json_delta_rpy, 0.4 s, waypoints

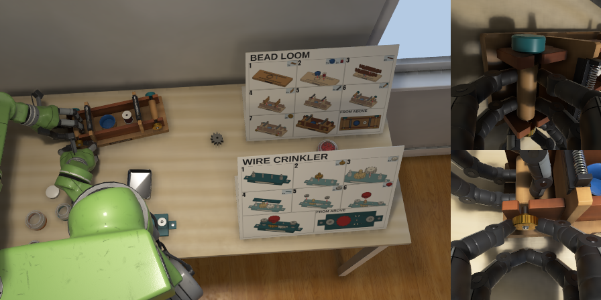R 503 -128 35, 65 -8 -76, -18 -98 -6, 20, tips 18 -18 146, 18 18 146, -18 5 141, -18 -5 141. L 575 -139 46, -10 -57 -82, -15 -80 58, 16, tips 18 17 145, 18 -15 145, -18 -15 145, -18 16 145. Base. Camera -194 -292 1469, 34 -15 -93, -40 -91 0

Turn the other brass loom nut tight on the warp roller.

{"right": {"position": {"x": -0.1, "y": 1.3, "z": -0.3}, "rotation": {"roll": 15.0, "pitch": -2.9, "yaw": -0.4}, "grip": 0.04, "thumb": {"thumb_x": 0.1, "thumb_y": 33.4, "thumb_z": -18.9}, "index": {"index_x": 0.0, "index_y": -46.0, "index_z": -30.9}, "middle": {"middle_x": 0.0, "middle_y": -31.5, "middle_z": -23.7}, "ring": {"ring_x": 0.0, "ring_y": 31.9, "ring_z": -23.0}}, "left": {"position": {"x": -0.8, "y": 0.2, "z": -4.0}, "rotation": {"roll": 0.1, "pitch": 0.1, "yaw": -0.1}, "grip": 0.01, "thumb": {"thumb_x": 0.0, "thumb_y": -20.0, "thumb_z": -9.3}, "index": {"index_x": 0.0, "index_y": 26.7, "index_z": -13.1}, "middle": {"middle_x": 0.0, "middle_y": 27.0, "middle_z": -13.2}, "ring": {"ring_x": 0.0, "ring_y": -31.5, "ring_z": -16.4}}, "base": {"forward": 0.0, "left": 0.2, "turn_left": 0.0}}
